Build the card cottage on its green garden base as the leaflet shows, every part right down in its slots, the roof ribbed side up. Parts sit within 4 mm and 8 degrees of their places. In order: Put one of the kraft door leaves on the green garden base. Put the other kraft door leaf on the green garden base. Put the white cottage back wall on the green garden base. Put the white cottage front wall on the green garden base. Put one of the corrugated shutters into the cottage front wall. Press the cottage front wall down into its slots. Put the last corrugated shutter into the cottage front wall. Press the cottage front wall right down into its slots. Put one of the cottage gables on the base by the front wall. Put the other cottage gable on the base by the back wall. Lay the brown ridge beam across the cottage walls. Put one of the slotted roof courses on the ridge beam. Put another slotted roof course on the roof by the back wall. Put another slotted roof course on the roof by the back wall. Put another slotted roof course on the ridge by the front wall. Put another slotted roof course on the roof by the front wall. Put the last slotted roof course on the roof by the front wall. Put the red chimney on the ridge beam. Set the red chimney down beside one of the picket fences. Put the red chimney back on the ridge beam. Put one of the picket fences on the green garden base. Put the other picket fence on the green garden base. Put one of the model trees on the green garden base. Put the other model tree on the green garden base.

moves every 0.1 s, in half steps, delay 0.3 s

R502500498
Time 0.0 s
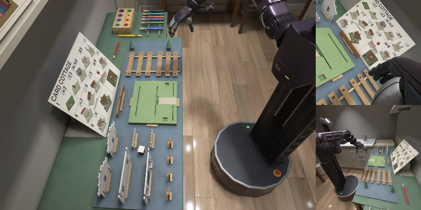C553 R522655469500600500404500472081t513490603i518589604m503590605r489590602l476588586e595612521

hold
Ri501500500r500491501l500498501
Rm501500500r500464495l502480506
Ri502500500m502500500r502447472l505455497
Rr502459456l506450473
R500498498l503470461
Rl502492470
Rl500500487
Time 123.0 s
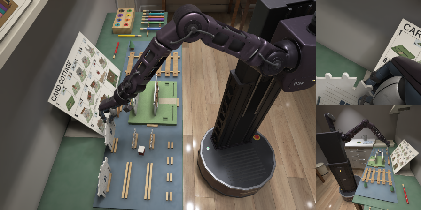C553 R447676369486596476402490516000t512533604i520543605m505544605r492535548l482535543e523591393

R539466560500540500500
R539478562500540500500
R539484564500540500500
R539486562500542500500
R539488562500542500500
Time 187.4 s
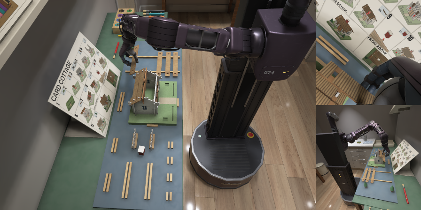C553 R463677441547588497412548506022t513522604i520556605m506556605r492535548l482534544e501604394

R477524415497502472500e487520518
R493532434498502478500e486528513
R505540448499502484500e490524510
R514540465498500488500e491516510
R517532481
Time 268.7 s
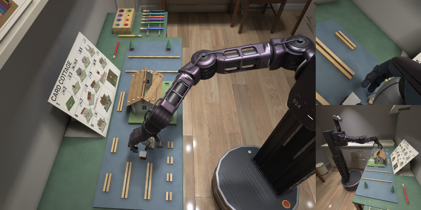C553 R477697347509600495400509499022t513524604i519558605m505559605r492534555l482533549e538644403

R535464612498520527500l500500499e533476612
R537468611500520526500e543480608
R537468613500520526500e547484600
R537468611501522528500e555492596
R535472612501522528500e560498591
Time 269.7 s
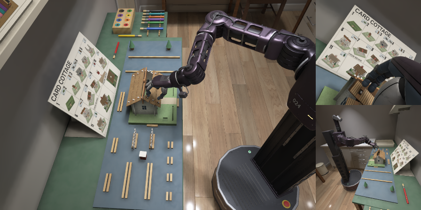C553 R491677401462592499412464531031t513518605i520561605m505561605r492534556l482533550e558636455

R491526520
R493518505500502502500
hold
hold
hold
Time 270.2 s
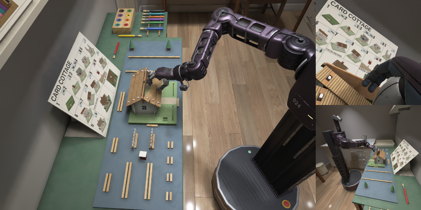C553 R490681412454589501418457537031t513518605i520561605m505561605r492534556l482533550e564638460

R496508499
R492518499
R489522498
R491518497
hold
hold
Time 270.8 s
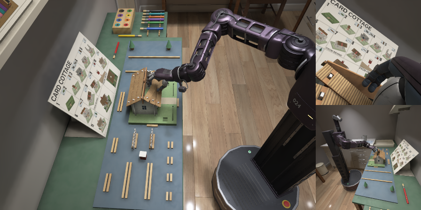C553 R489683412454589502418457537031t513518605i520561605m505561605r492534556l482533550e563638459

hold
Rt500505500i500496500m500496500
hold
Rt500505500i500495500m500496500
R500500500t500505500i500495500m500495500
Rt500502500i500499500m500499500
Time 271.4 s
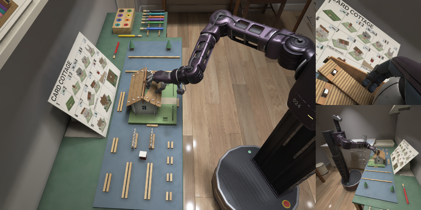C553 R488685412454589502418457537026t513520605i520559605m505559605r492534556l482533550e562639458

Rt500507498i500498499m500498499r500500499
Rt501512497i499496499m500497498r500500497l500500498
Rm500496498l501500498
Rt501511497i499495499m500495498r500500497l501500498
Rl501500498
Rr500500498
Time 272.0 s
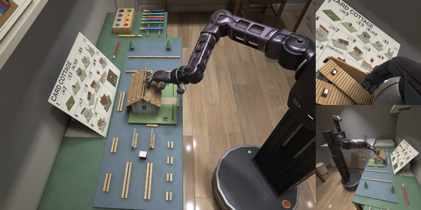C553 R488685412454589502418457537022t513522605i519557605m505557605r492534553l482533548e562639459

Rr500500498l500500498
hold
Rr500500498l500500498
R504496497505500505500
R505494495508500509500
R505494495i500495499r500501498l500501499
hold
Ri500496499
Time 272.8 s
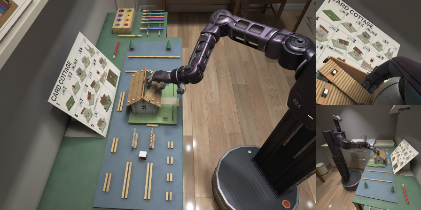C553 R488685412452588503419454537021t513523604i519557605m506557605r492534549l482533544e562639458

Rt500508498r499501499l500501499
Rm500496499
hold
hold
R500500500
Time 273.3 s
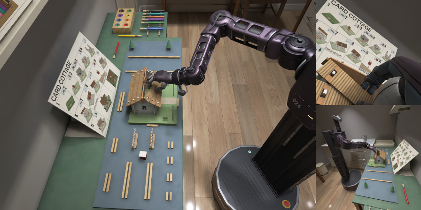C553 R488685412451587505420452536016t513526604i520555605m506555604r491535547l482535543e562639458

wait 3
R498502498496500490500
R496502499495498481500
R494502501491496473500
R494502501492494475500
R496502499493496483500
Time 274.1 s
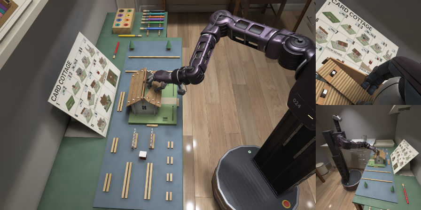C553 R488685412456590503417458537016t513526604i520555605m506555604r491535547l482535543e562639458

Rt501509497r500501500
hold
hold
hold
R502500498t500504499i500498500m500498500
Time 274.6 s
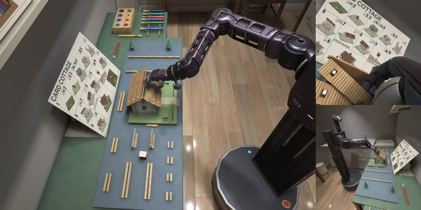C553 R488685412467594498412470536016t513526604i520555605m506555604r491536547l482535543e562637459

Rt500500501i500499500m500499500
Rt500498500i500502500m500502500
Rt500496500i500504500m500504500
Rt500493500i500506500m500507500r500500501l500500501
Rt499491500m500505500r500500503l501498502
Rt499492500r500499503l500498504
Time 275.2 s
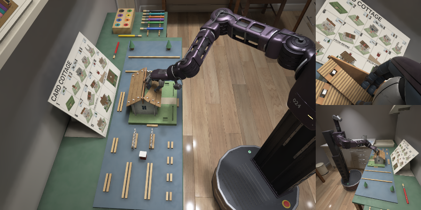C553 R488685412467594498412470536020t513525604i520557605m506557605r491536547l482535543e562637459

Rt499497500r500498505l500499503
hold
R508490499r500501503l500500501
R518476497r500500502l500500501
R522460496l501500501
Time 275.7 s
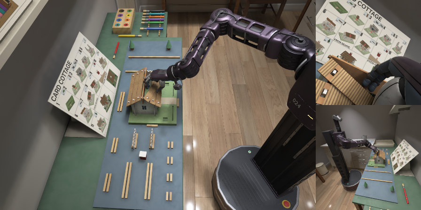C553 R488685412467594498412470536033t512516604i520562605m506562605r492534553l482533547e562637459

R518454497l501500501e510482510
R512462498r500500501l500500501
R506478499l500500501
R502492498l500500501
Rl500500501
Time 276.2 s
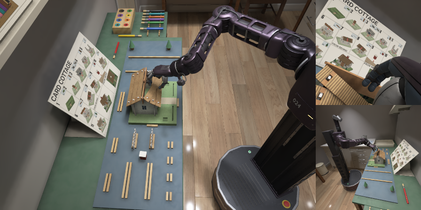C553 R491677412467594498412470536033t512516604i520562605m506562605r492534555l482533548e564635461

Rl500500501
Rm500500501
Rt500498501i499504501m499497499
Rt500489502i498513502m498486490
Rt500480501i496521500m499476473
Rt500478498i495521497m500481465
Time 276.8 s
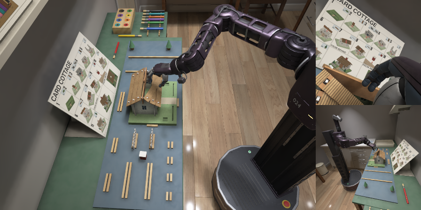C553 R491676412467594498412470536033t512516604i520563605m505561605r492534555l482533550e564634461

Rt501484497i495514497m501491471
Rm501498488
Rm501499495
Rt500499500m500500497
R502500500t500506501i500495502
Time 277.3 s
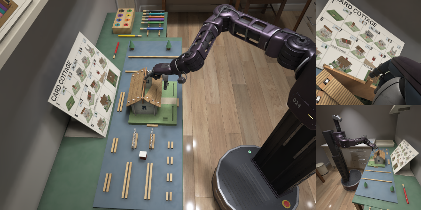C553 R491676412467594498412470536060t513490603i513589604m505537565r492534555l482533550e564634461

R508504509501500504500t500512498i500489497
R514508520502502510500t500513494i500489496
R520514535505504515500i500487486
R524518545505504519500i500489489
R527520550505506519500i500490493
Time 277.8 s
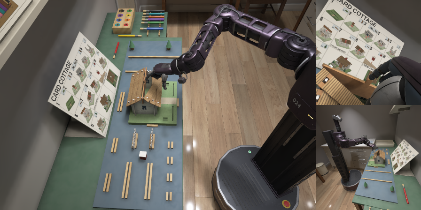C553 R492677414464593498413467536044t512501602i513578602m505537562r492534555l482533550e566635462

R526520548504506522500t499496489i500497498
R523520543503504520500t499503488i501496500
R519524539505504517500t500509492
R507524527504502511500t499501500i500497499
R496524513t500508499i501489496m500500498r500500498l501500499
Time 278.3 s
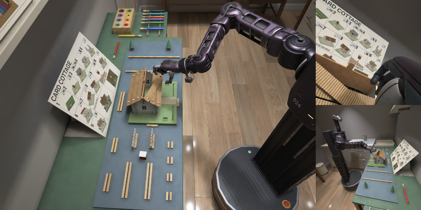C553 R497682425449586503421452538031t513507595i513565591m505537562r492534555l482533550e575636469

R492514501t500501498i499500500m500500501r500499500l501500500
Rt501504497i500503502m500500501r500500501
Ri499505502r500500501l500500501
Ri500502500
hold
